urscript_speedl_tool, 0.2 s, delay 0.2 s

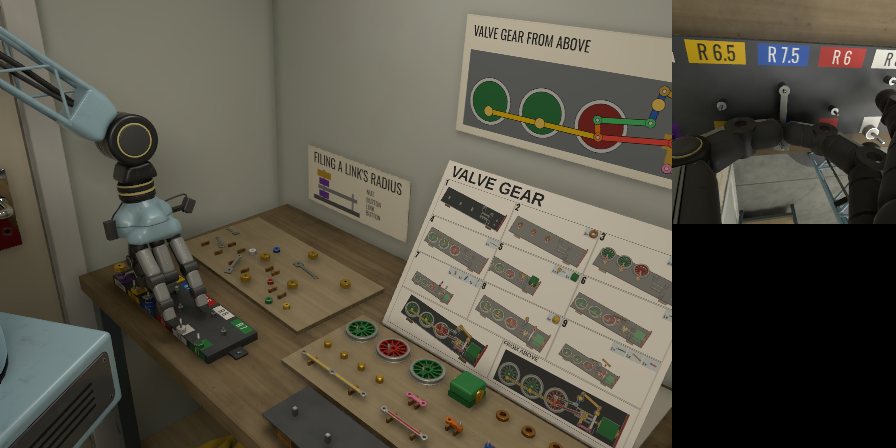R -307 579 907, 11 99 -12, 68 -16 -71, 0, tips 0 -13 158, 30 95 176, 0 9 160, -30 95 176. Base. Camera 612, 1 44 90, 100 -1 0

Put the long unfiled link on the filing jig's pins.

speedl(in_tool([0.000, 0.000, 0.000, 0.00, 0.00, 0.00]), a=5)
rq_move(255)
set_thumb([0.000, 0.000, 0.000])
set_index([0.000, 0.000, 0.000])
set_middle([0.000, 0.000, 0.000])
set_ring([0.000, 0.000, 0.000])
set_base([0.000, 0.000, 0.00])
